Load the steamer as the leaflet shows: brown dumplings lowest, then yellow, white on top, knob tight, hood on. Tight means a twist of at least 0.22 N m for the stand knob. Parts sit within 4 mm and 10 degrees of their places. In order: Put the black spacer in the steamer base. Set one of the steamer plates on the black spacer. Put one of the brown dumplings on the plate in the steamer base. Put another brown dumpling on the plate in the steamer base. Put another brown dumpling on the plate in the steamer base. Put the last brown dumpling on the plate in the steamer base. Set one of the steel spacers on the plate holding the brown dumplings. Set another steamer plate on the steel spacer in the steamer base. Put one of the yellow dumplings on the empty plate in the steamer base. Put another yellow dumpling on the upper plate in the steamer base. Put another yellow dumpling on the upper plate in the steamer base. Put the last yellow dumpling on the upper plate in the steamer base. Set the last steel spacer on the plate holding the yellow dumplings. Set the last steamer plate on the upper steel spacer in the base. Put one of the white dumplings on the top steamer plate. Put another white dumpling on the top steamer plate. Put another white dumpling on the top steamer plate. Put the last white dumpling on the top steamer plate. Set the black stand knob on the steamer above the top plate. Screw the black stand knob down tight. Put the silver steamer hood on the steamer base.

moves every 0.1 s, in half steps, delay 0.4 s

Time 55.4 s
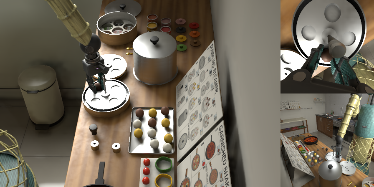C545 R443824593500600500417500444034e386660588

R500502498
R500502498
hold
hold
R500500502
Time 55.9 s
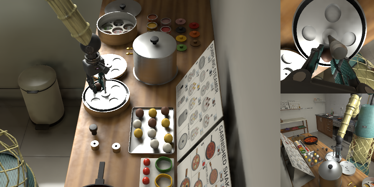C545 R443824593500600500417500444034e386660588

R500500504
R500500504
hold
hold
hold
R500500500500500500510
